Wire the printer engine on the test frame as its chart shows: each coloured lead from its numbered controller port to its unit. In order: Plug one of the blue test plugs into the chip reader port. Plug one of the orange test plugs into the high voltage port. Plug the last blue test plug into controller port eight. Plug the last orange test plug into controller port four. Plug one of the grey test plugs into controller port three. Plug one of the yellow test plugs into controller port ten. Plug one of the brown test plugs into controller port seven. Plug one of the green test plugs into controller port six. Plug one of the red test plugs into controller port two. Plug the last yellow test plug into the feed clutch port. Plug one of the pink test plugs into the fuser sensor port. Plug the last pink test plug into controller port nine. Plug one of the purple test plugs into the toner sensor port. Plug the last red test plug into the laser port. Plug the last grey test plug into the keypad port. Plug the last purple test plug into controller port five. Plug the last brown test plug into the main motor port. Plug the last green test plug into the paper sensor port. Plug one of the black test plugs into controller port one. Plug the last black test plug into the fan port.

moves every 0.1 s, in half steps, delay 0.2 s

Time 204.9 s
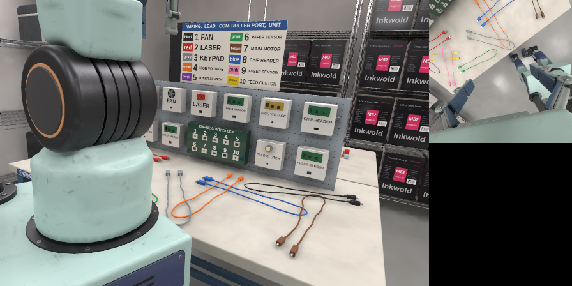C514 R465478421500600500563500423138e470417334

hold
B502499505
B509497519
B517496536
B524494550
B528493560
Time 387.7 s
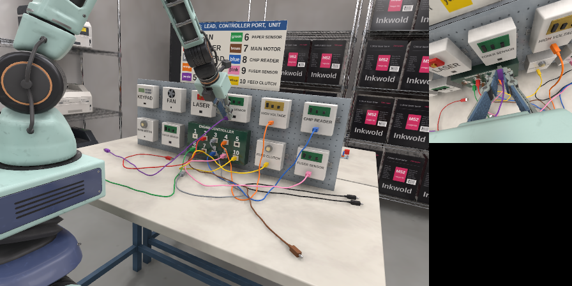C514 R517532497537567565587500451015e452426399

R506498508
R504500507
R505500510
R505500510
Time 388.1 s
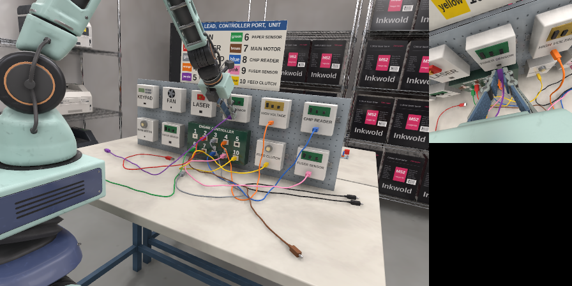C514 R518531500538566565587499450015e453427401

R505500510
R507500510
R510500515
R511500518
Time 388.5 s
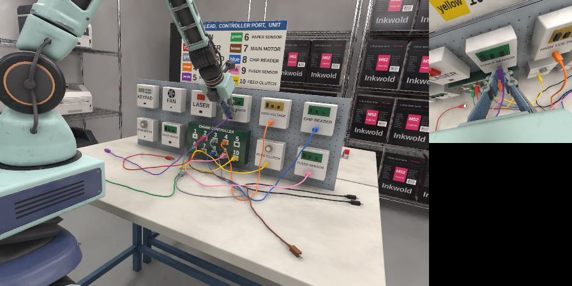C514 R519531501538566565587499450015e454428402

R511500520
R513500520
hold
hold
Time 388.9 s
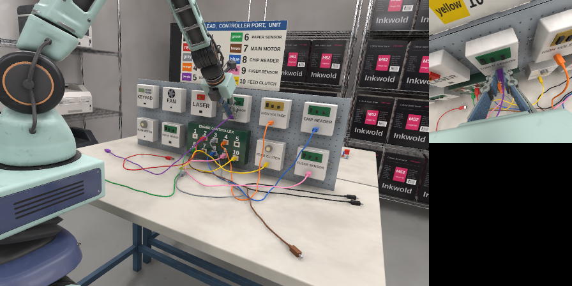C514 R520531503538567564587499450015e456429403

R506500508
R503500503
R502500501
R500500500
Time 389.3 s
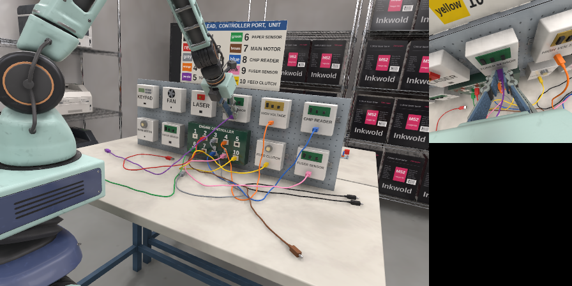C514 R520531503538567565587499450015e456429402

hold
R500500500
hold
hold
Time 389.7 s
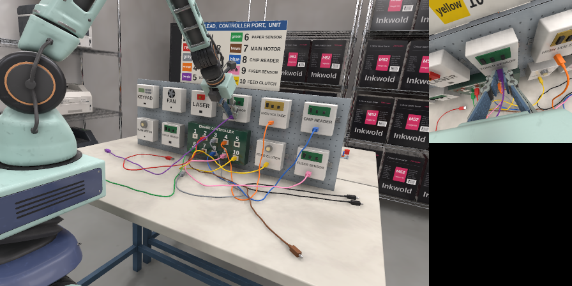C514 R520532503538566565587499450015e455428403

R501500498500500500518
hold
hold
R500500500
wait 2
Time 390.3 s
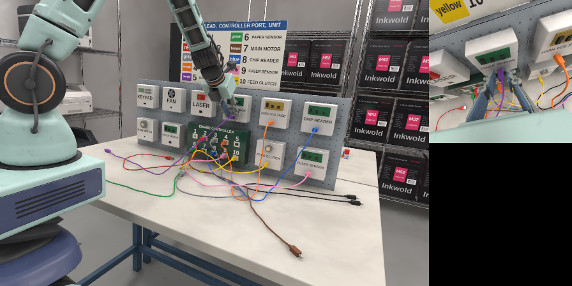C514 R520531503538566565587499450033e455428403

R496496493
R487490480
R475480457
R461468434
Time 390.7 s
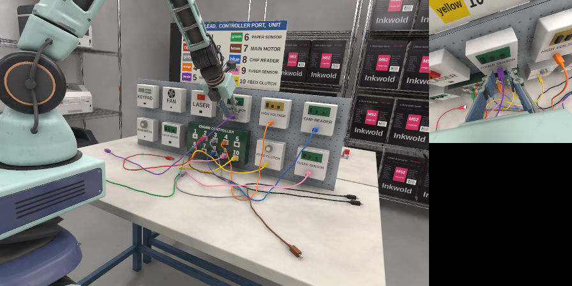C514 R519531501538566565587499450033e454427401

R460472436500504500500
R469488462498508499500
R478500489498510501500
R483500495499512502500
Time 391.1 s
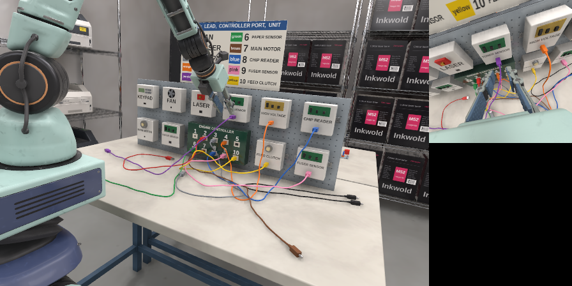C514 R511525489540566564585499447033e442421392

R482496491500512500500
R480496490498512499500
R482498491498514499500
R485500496499512502500
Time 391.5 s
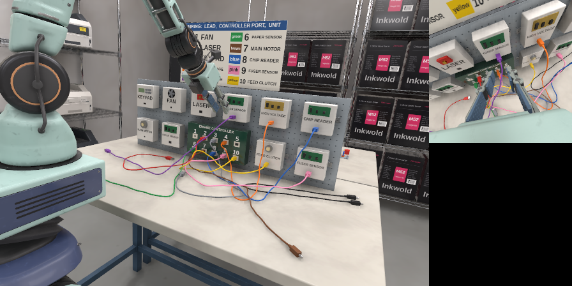C514 R507525487545566559580499440033e433420396

R484504504499512502500
R487512509500512500500
R485516514500512500500
R488514511498512499500
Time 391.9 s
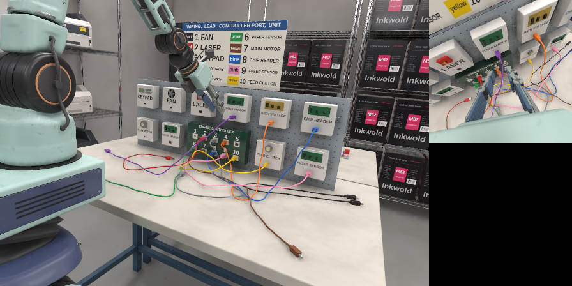C514 R504526488550567555574500433033e426420400

R488512511498512499500
R485512514500512500500
R485512514500512500500
R486512513500510500500
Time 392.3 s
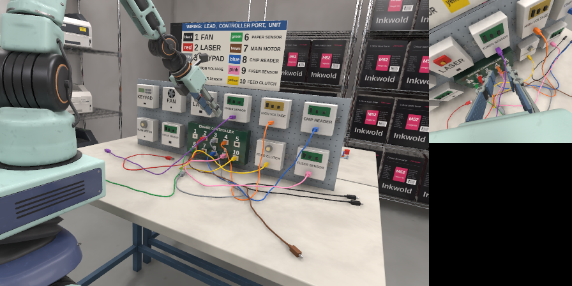C514 R501529490554567550568500427033e418422409

R486512513500510500500
R485516514500514500500
R474526524498520499500
R466532532498528501500
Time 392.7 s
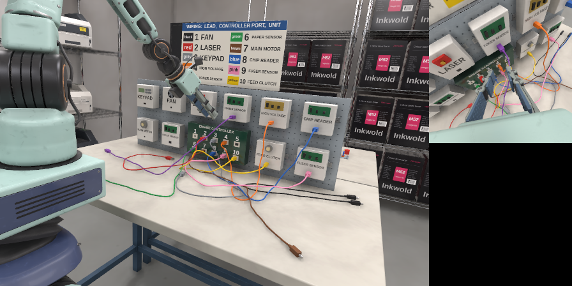C514 R497532493558567545561500421033e407426418

R460532538500530500500
R459534542500532500500e365636577
R457538542500536500500e387648565
R454544545500538500500e416644553
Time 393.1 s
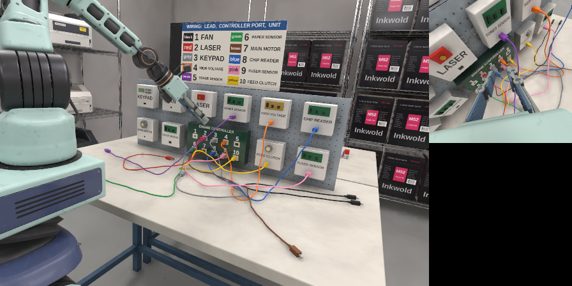C514 R489539502566569531542500409033e378450436

R448548549499540502500e449634546
R439558559501550502500e475640549
R434564564501554502500
R432568563501554502500
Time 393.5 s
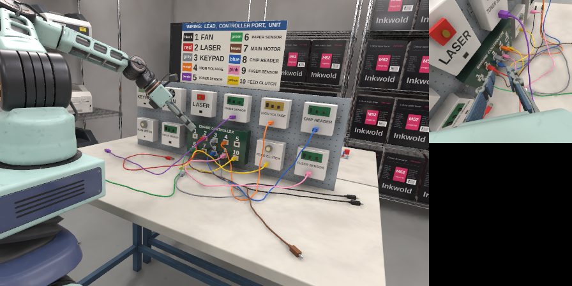C514 R476549513571569508511500401033e365481447

R438566557501550502500
R446568551501544502500
R454566543501534504500
R468554532503520505500
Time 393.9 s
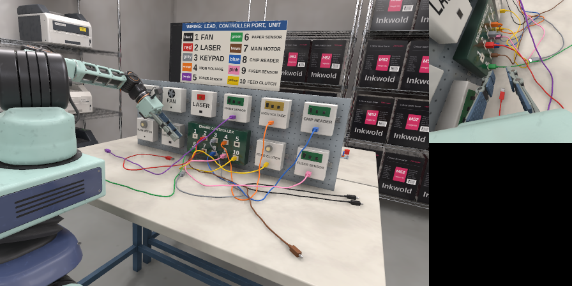C514 R462564526569569481473500404033e377504460

R479536521503508503500
R488518513
R493510508
hold
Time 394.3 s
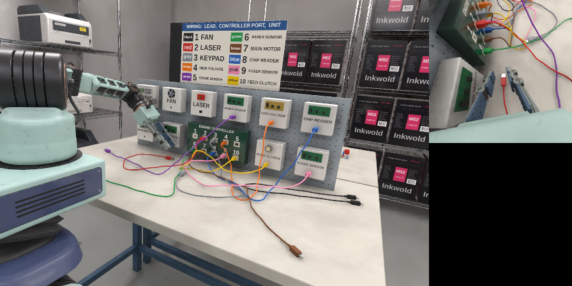C514 R456573530567570475464500407033e388510464

hold
hold
hold
R498510501
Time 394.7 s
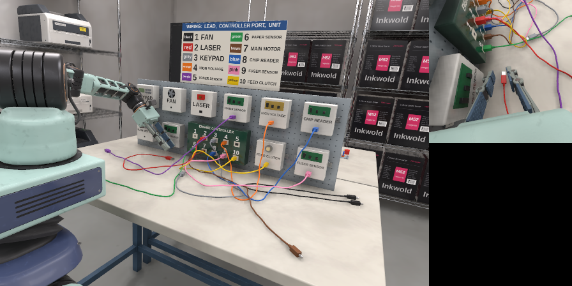C514 R456573531566571475464500407033e388510464

R493522502
R493536502
R493542502
R496536501
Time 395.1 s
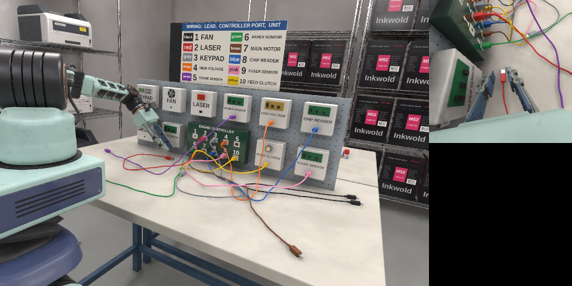C514 R455578531566571475464500407033e389513464

R498524501
R500510500
hold
hold
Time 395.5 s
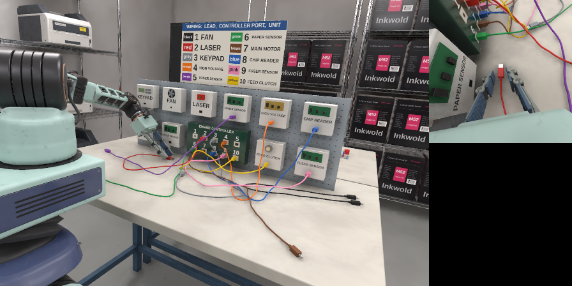C514 R454584531566571475465500406033e390516464

R500500500500498500467
hold
hold
hold
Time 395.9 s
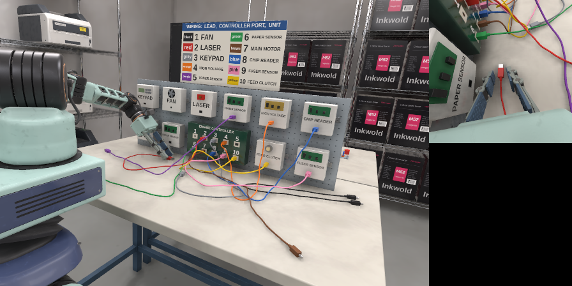C514 R455584531566571476465500406027e389516464

hold
hold
R500498500
R501484498
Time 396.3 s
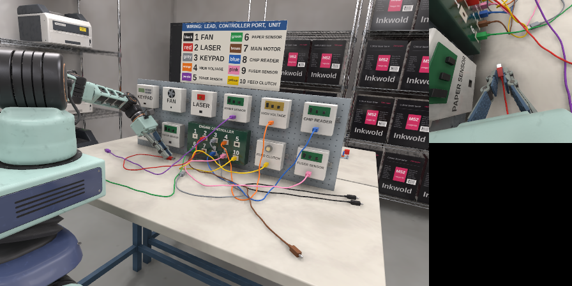C514 R455584531567571476465500406015e389516464

R504468495
R505446491500494500500e462474489
R507430490500484500500
R509424484500470500500
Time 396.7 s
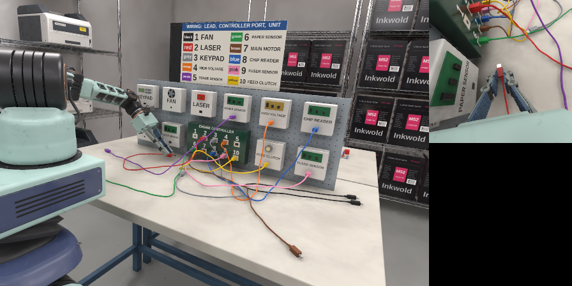C514 R455577530567571477467500406015e385512463

R513426477499456498500
R515428469499446498500
R519432464499442498500
R523436457499442498500
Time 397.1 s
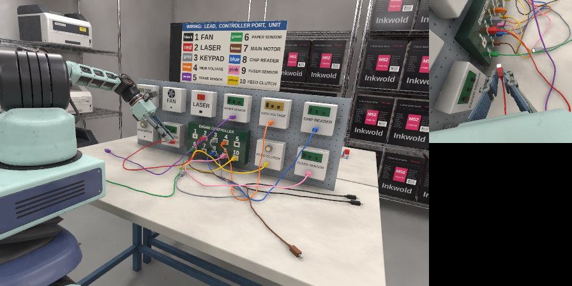C514 R458561526570571499498501400015e365496451

R524440453499444498500
R524448455499448498500e513362439
R522456459499454498500e545362444
R522460461498458499500e581354444
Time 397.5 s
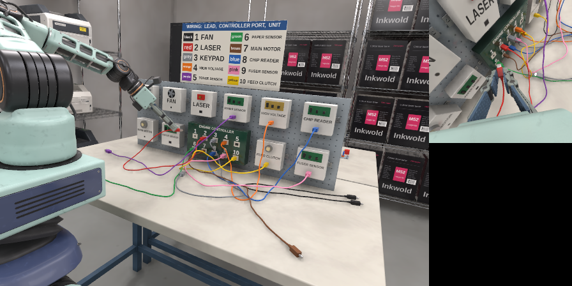C514 R463547516565570529540501409015e361467436

R521462462498460499500
R521462464499458502500
R519464470499462502500
R520468481499468502500
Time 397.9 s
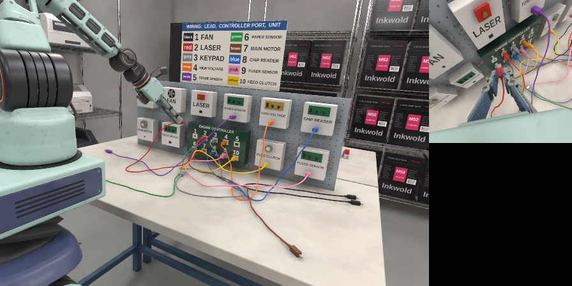C514 R468539508553570548567500426015e385435423

R518472489500472500500
R520474489500474500500
R526478503502478501500
R531488528502484501500
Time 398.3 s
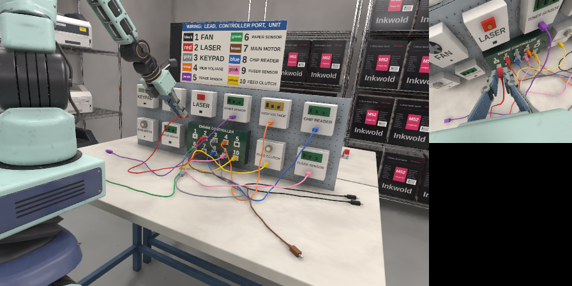C514 R473533504541570558582499443015e410422410

R533498543499490502500e555506518
R528504541e536510525
R518504530e522510523
R511504518e510506515
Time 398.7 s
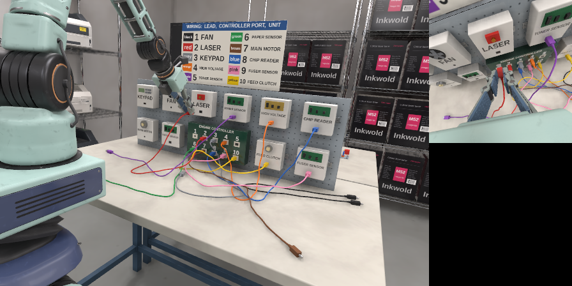C514 R480531511536570562587500450015e422423412

R504502507e506504508
R501500502502498499500e502502501
hold
hold
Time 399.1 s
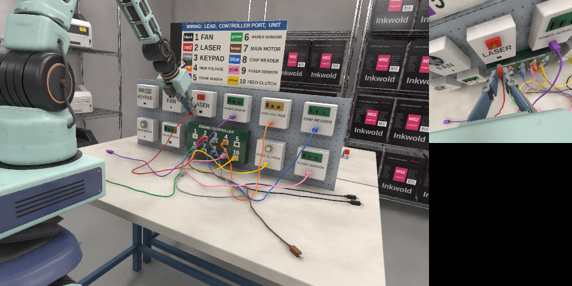C514 R481532514536570562587500450015e424424414

hold
hold
R511498505500498500500
R518496511501496498500
R517498513
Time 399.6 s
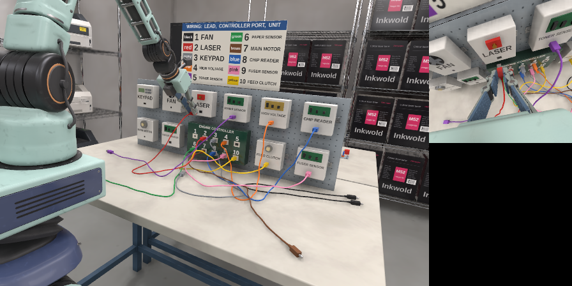C514 R482531514535569563587500451015e425424414

R509498511
R506498508
R504500507
R505502510
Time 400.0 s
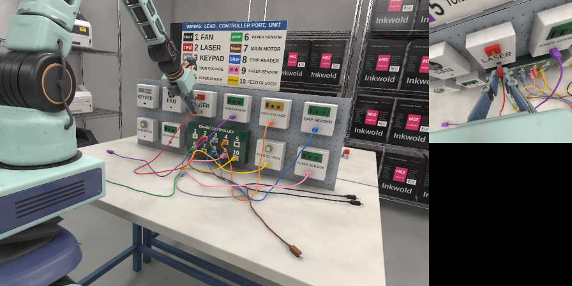C514 R485531517535569563588499452015e428425415

R505500510
R505500510
R507500512
R510500517
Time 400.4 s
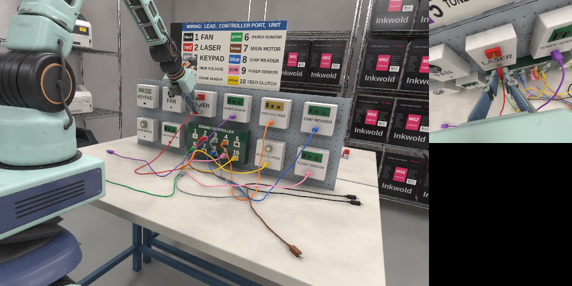C514 R486531518535569563588499452015e429425416

R511500518
R512500522
R512498522
hold
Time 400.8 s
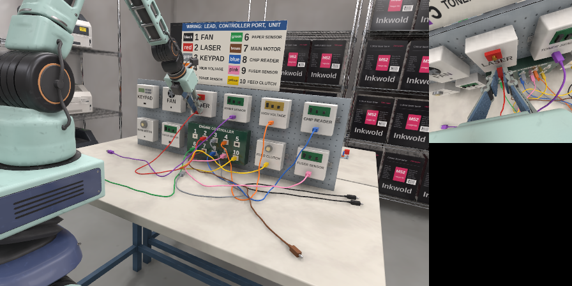C514 R486531520535570562588499452015e430426417

hold
R505500510
R503500505
R501500502
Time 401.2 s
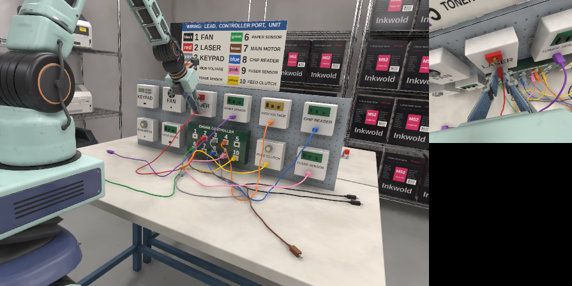C514 R487531520535570562588499452015e430426418

R500498500
hold
hold
R500498500502500501510
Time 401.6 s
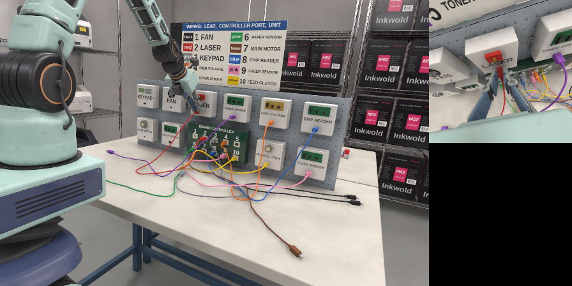C514 R487531520535569563588499452015e430426417

R500498500502500501509
hold
hold
R496498493
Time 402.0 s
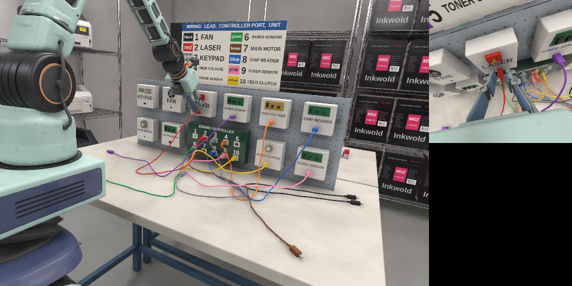C514 R487531520535569563588500452025e430426417

R487492480
R475480457500498500500
R465466436
R466470436498496499500
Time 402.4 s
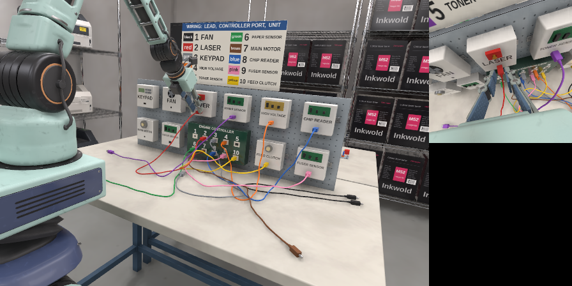C514 R484529516534569564588500452024e428424412

R478486460498494501500
R493498481498494501500
R498500487496492501500
R494498486496492501500
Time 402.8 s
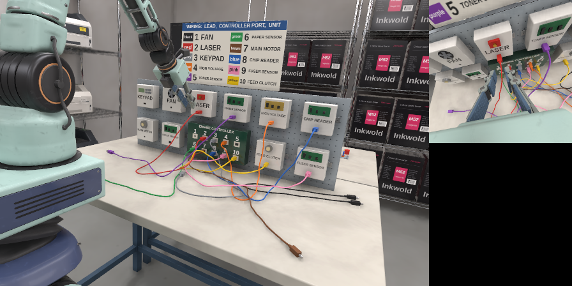C514 R479525506532569564590500456024e426420400

R496494484498492501500
R494498486498492501500
R494498486498492501500
R493498488498490501500
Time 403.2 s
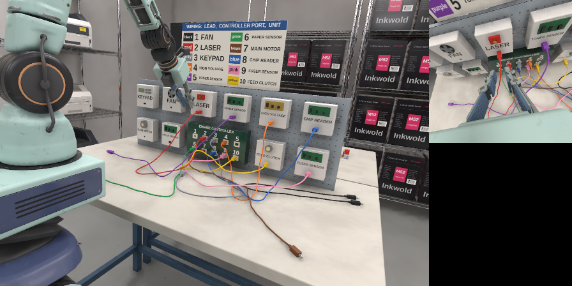C514 R478524502528571564592499461024e431419394

R496500486498492501500
R496500486498492501500
R498510479495486503500
R505522468493478502500
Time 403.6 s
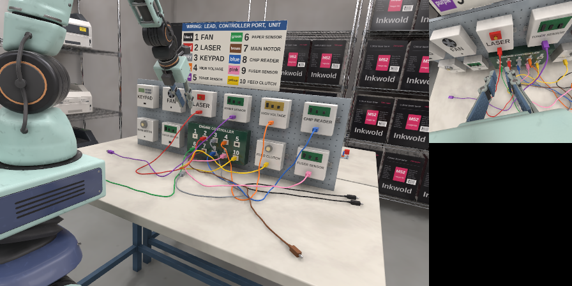C514 R477524499523573564594499467024e436419389

R509528463493474502500e580520454
R507532462493472504500e579526456
R509540455491466504500
R514556437485452502500
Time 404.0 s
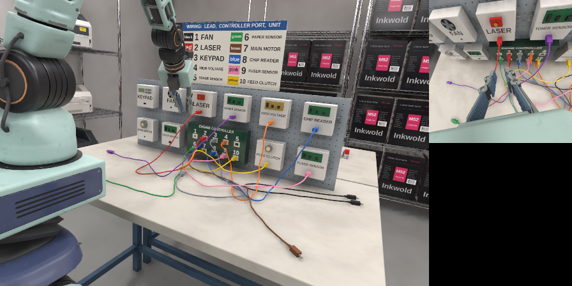C514 R478530491510577563599499485024e451423380

R519568426484444499500
R519574420482442497500
R517574422481444494500
R517572422481444493500
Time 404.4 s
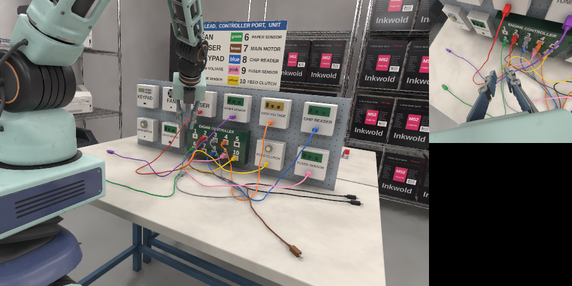C514 R482544476487584553597499524024e475438366

R518574422482442491500
R520574423482442489500
R518572430484448489500
R516570438488456490500
